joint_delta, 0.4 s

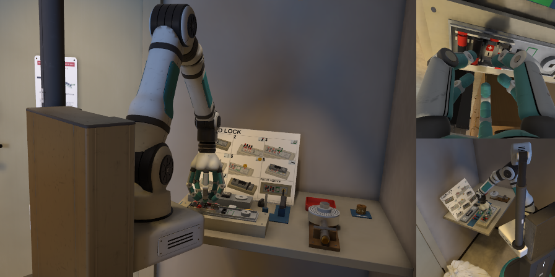R joints -26 18 120 -5 49 130, 439 171 96, -9 -11 -99, -17 -98 13, 46, tips 0 -36 150, 27 -9 147, 17 24 146, -17 23 146, -27 -9 146. Torso joints 709. Base. Camera -437 -701 528, 70 69 -19, 71 -70 5

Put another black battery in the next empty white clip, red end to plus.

R493495494510441124496t500507497i500500500m500499500r500499501l500500500 B500500500
